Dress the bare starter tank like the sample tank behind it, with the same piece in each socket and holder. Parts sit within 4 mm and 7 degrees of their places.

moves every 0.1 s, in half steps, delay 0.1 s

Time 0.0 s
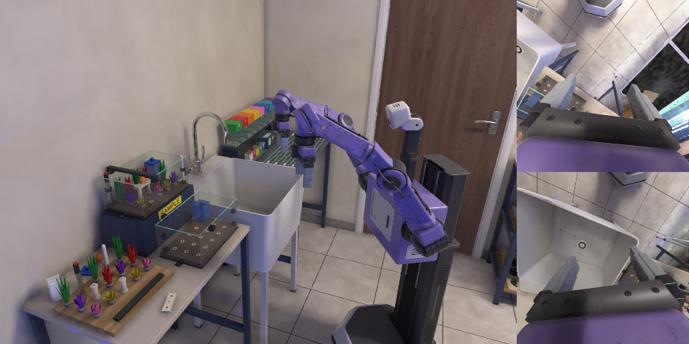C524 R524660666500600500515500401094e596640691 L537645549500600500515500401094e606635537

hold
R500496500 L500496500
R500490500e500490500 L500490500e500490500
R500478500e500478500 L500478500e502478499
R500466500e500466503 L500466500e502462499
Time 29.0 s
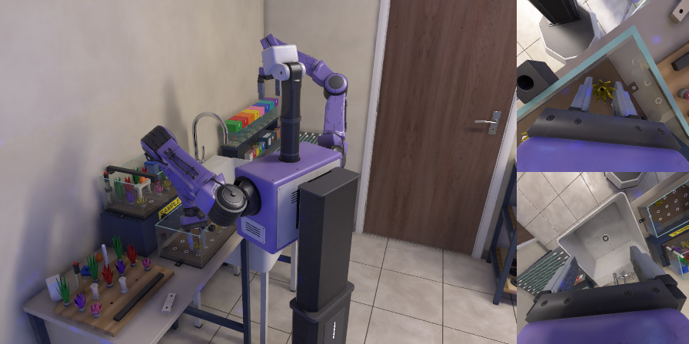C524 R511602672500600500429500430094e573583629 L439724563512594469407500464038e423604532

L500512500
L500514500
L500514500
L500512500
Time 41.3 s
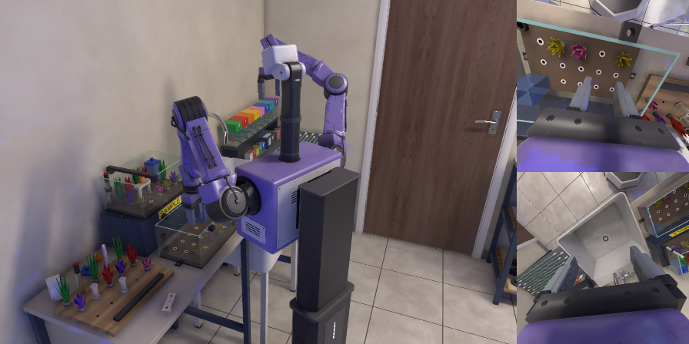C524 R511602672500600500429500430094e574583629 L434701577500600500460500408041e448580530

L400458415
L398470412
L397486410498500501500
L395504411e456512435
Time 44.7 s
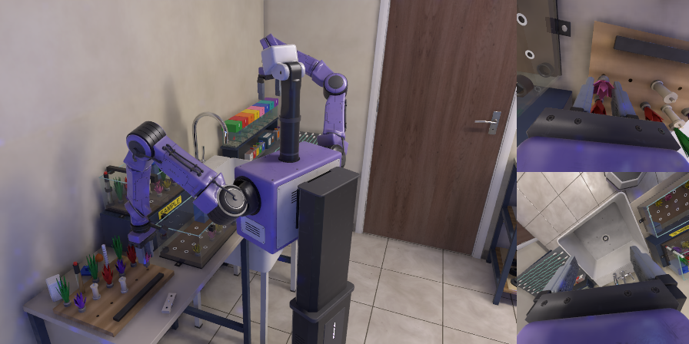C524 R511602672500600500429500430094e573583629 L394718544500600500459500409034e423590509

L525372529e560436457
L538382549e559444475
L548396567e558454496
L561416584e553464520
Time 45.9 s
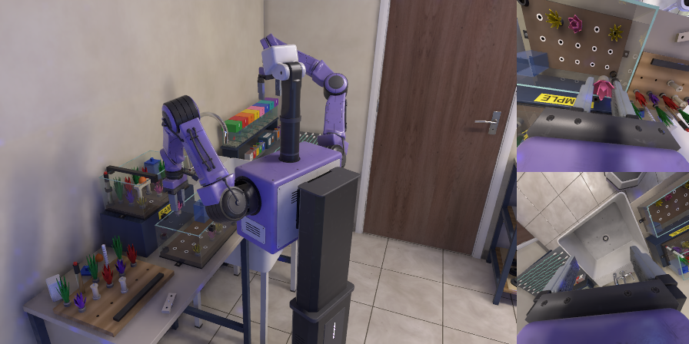C524 R511602672500600500429500430094e573583629 L422688581500600499459499409034e445578522

L574566597
L568580589e517560592
L562592581e515570589
L552606568e511578584
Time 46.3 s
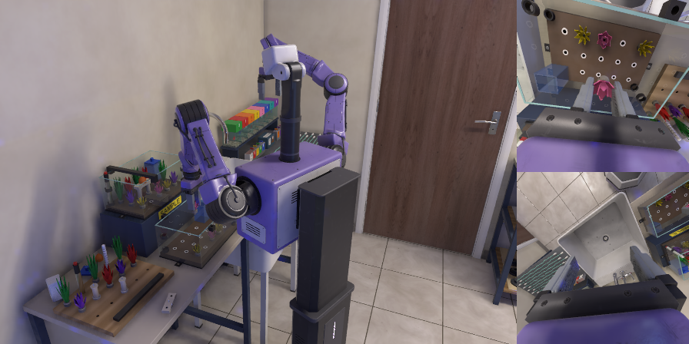C524 R511602672500600500429500430094e574583629 L435700599500600499460499409034e449589542

L541614554e501584574
L527606535e490578556
L515588519e479566536
L506556508e482542519
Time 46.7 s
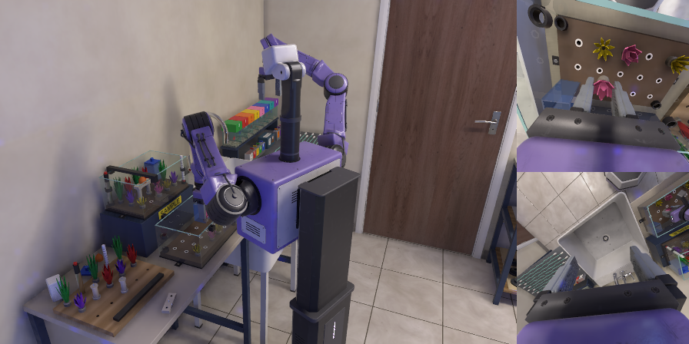C524 R511602672500600500429500430094e574583629 L442717607500600499460499409034e449601552

L501530502
L500510500
hold
hold
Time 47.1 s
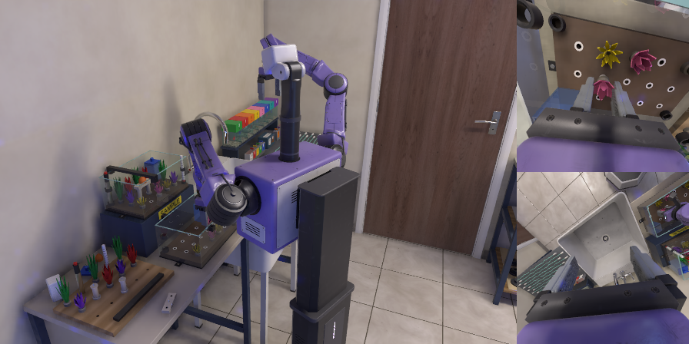C524 R511602672500600500429500430094e574583629 L443723608500600500460500409034e447604554

hold
L498502501
L498506501
L498508501
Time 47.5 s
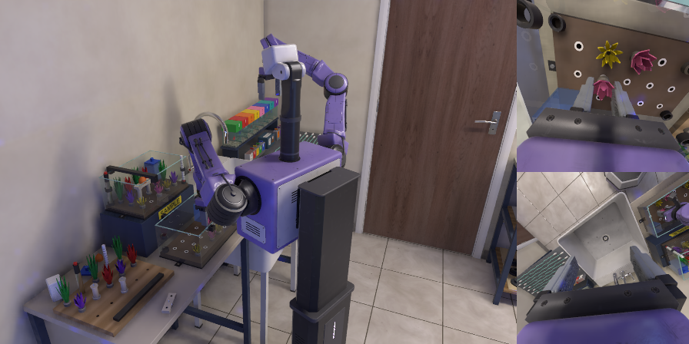C524 R511602672500600500429500430094e574583629 L442723608500600500460500409034e447605554

L498512501
L498512501
L498514501
L500512500
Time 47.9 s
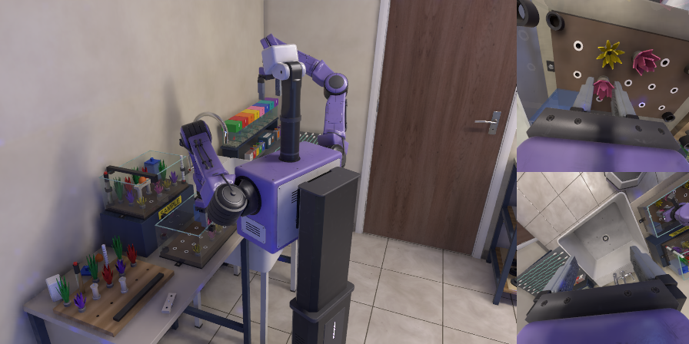C524 R511602672500600500429500430094e574583629 L442725608500600500460500409034e447606555

L500512500
L500510500e493510500
hold
hold
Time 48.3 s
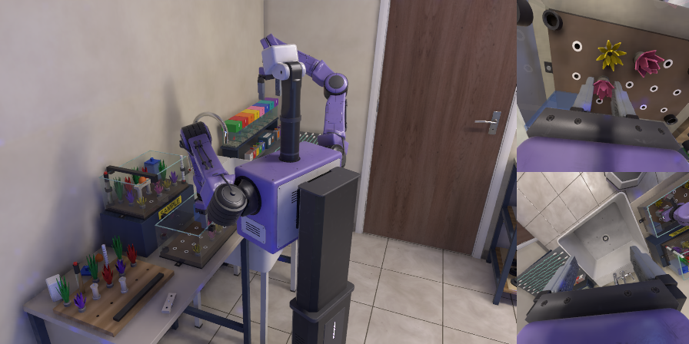C524 R511602672500600500429500430094e573583629 L442727608500600500459500409034e446608555

hold
hold
L502500499500500500510
L502500499500500500507
hold
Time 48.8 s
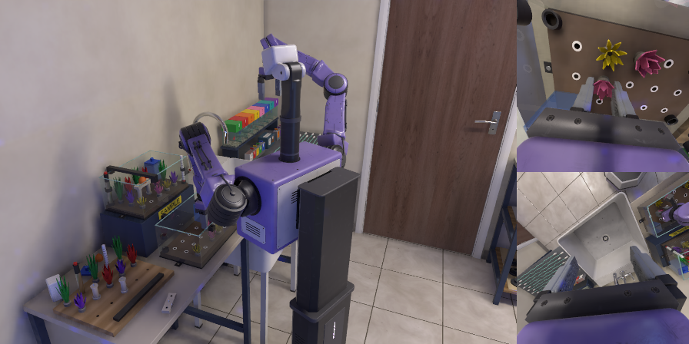C524 R511602672500600500429500430094e573583629 L442727608500600500460500409044e446608555

hold
L499496498
L499470498
L496440495
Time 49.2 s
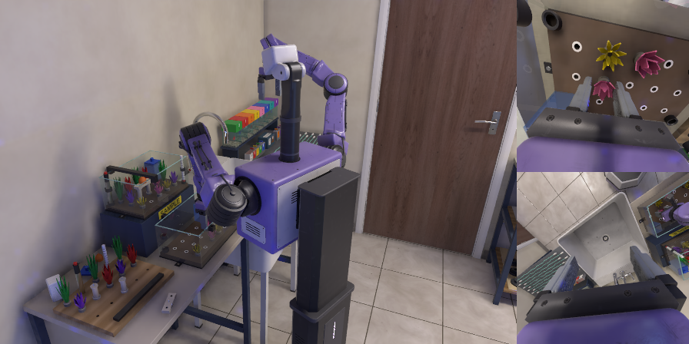C524 R511602672500600500429500430094e573583629 L442727608500600500460500409041e446608555

L484410482
L468396461
L450400438
L435412418e467428410
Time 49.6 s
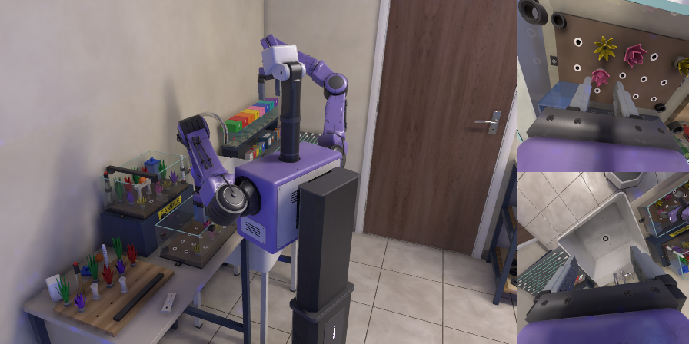C524 R511602672500600500429500430094e573583629 L439712605500600500459500409041e445595545

L425430404e460438405
L419444396e458450401
L415458391e461460402
L414466390497498500497e462470403
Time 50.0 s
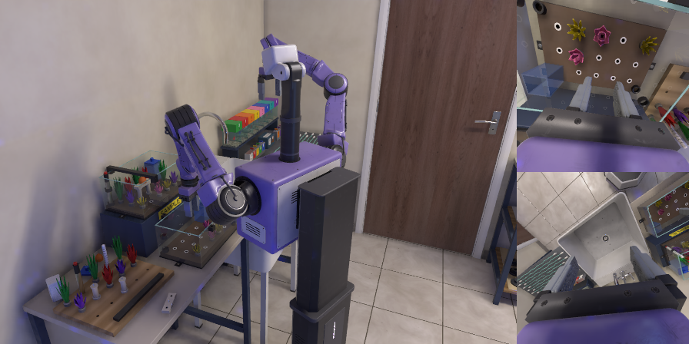C524 R511602672500600500429500430094e573583629 L427701590500600500459500409041e438585529

L413474388
L411480387
L410486385
L410492385
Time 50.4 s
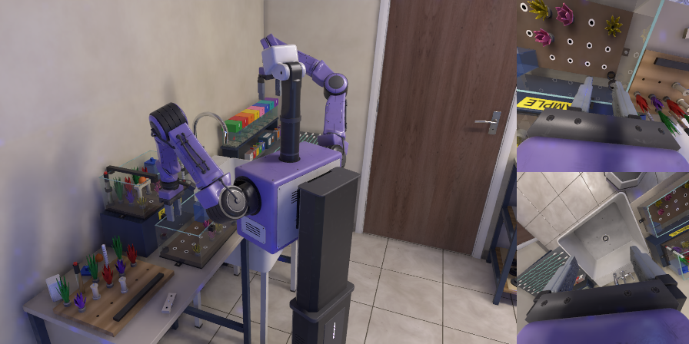C524 R511602672500600500429500430094e573583629 L414696574500600500460500408038e434583517

L410496385e470504407
L410500385
L410502385
L410506385
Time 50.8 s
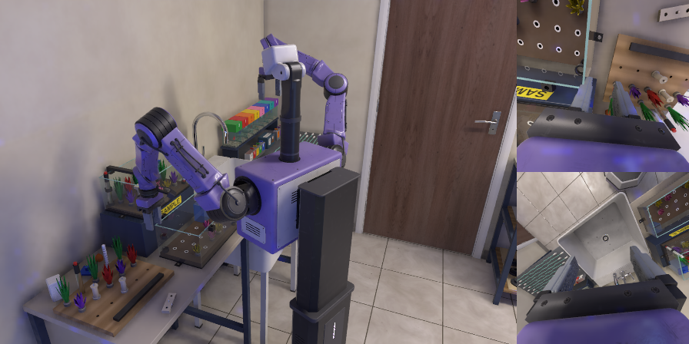C524 R511602672500600500429500430094e573583629 L399695555501600500460500408038e429583502

L410510385
L410514385e478530424
L410520385
L411524387
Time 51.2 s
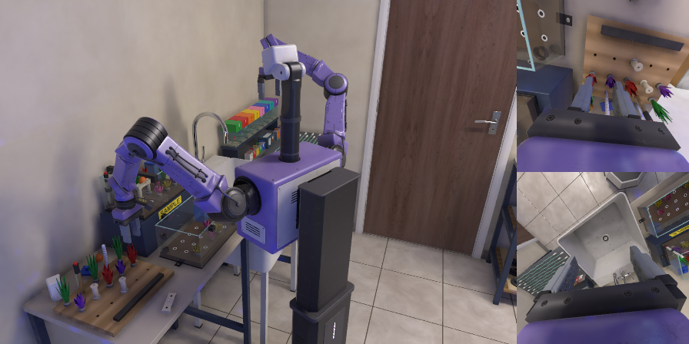C524 R511602672500600500429500430094e573583629 L385696537501600500460500408038e425586489

L411532387
L414540390e473552445
L421556399
L433572412
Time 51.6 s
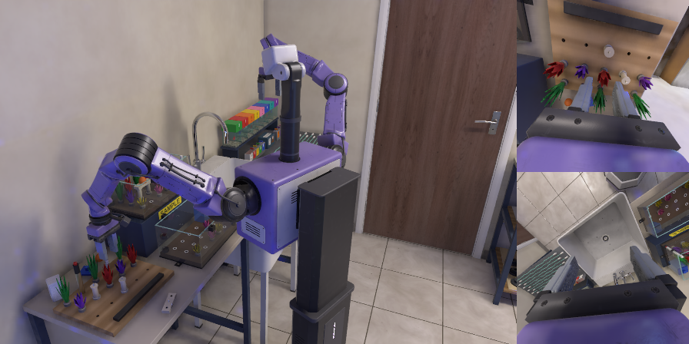C524 R511602672500600500429500430094e573583629 L370701519501600500460500408038e421593478

L454582439
L476578468
L492554489
L498528497
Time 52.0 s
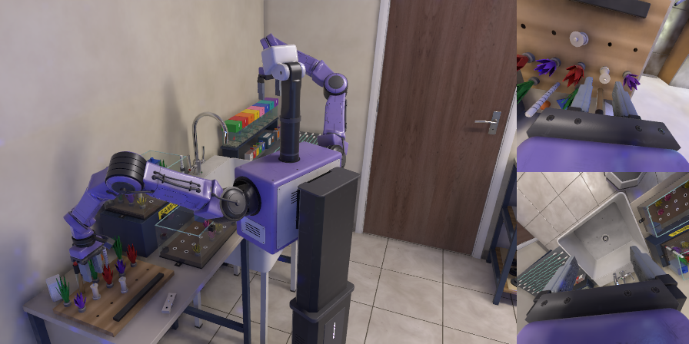C524 R511602671500600500429500430094e573583629 L361715507501600500460500408038e415605475

hold
L500502500
hold
hold
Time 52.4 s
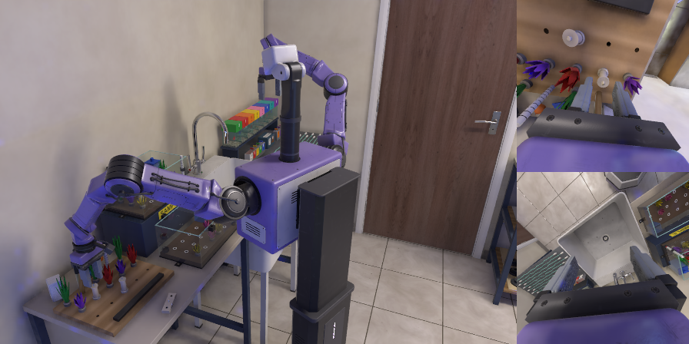C524 R511602672500600500429500430094e573583629 L361717507500600499460500408038e414605475

L500518500
L500532500
L500542500e486528501
L499540498
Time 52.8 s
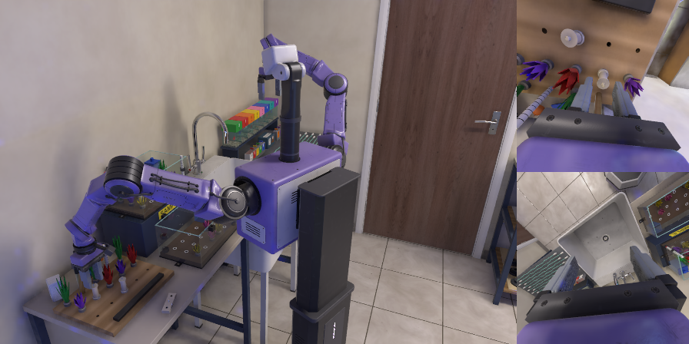C524 R511602672500600500429500430094e573583629 L361719507500600499460500408038e413607476

L500528500
hold
L500504500
hold
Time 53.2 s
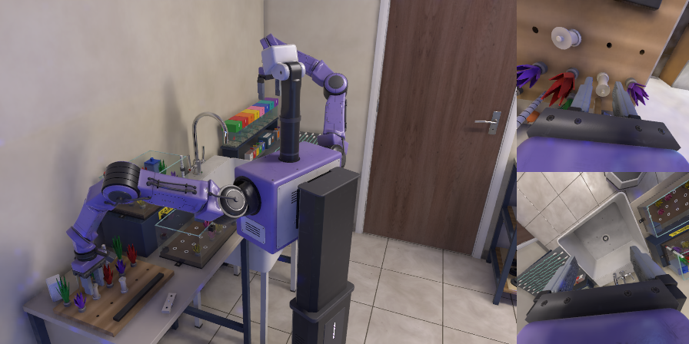C524 R511602672500600500429500430094e574583629 L361724507501600499460500408038e412610476

L500500500501500502482
hold
hold
hold
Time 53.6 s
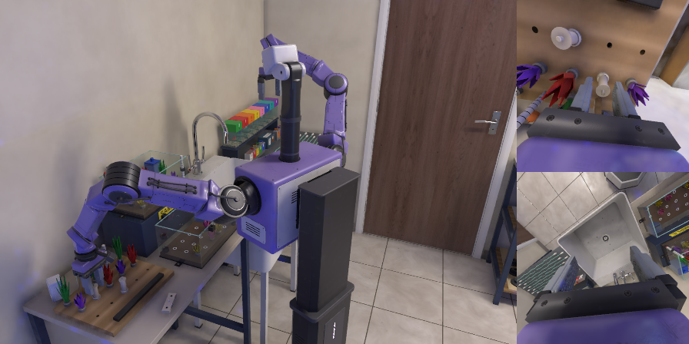C524 R511602672500600500429500430094e574583629 L361724507500600500460500408038e412610476

hold
hold
L500496500
L500472500
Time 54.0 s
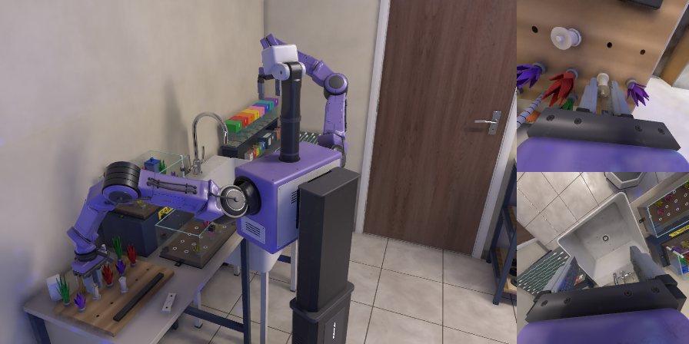C524 R511602672500600500429500430094e574583629 L361724507500600500460500408023e412610476

L501442502
L506408505
L515388514
L531382531e546430495
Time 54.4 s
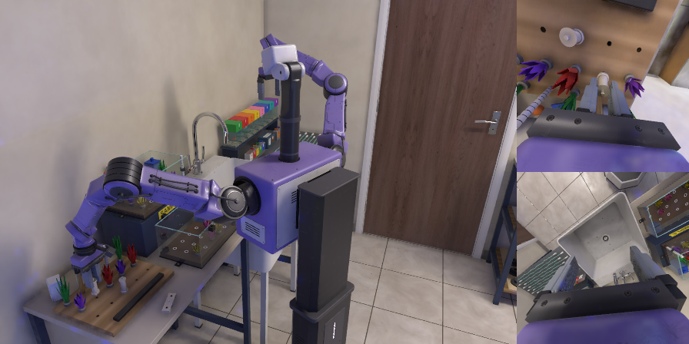C524 R511602672500600500429500430094e573583629 L361717507500600500460500408023e414605475

L548388549
L564402567
L572416578
L581428587e543444530
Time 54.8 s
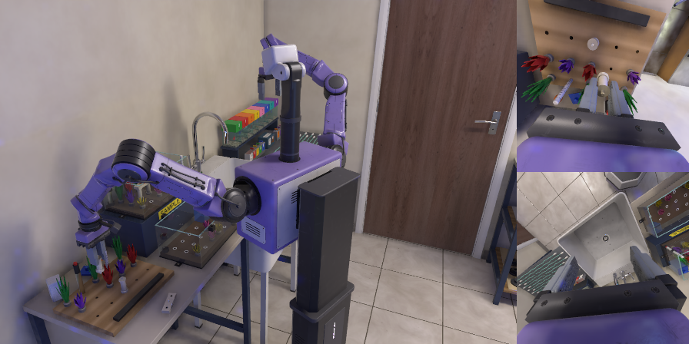C524 R511602672500600500429500430094e573583629 L367698514499600500460500408023e423593475

L583438590500500497500
L587446595
L590454595
L592462598e535464549
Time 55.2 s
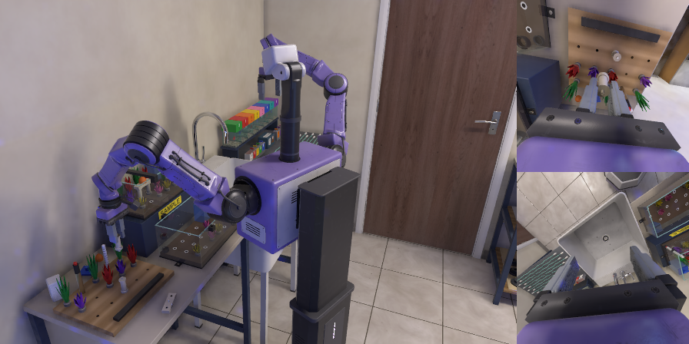C524 R511602672500600500429500430094e573583629 L382686530500600500460500408023e432582483

L595470601e532470551
L596478603e528474557
L596488603e526478563
L596498603e523484570
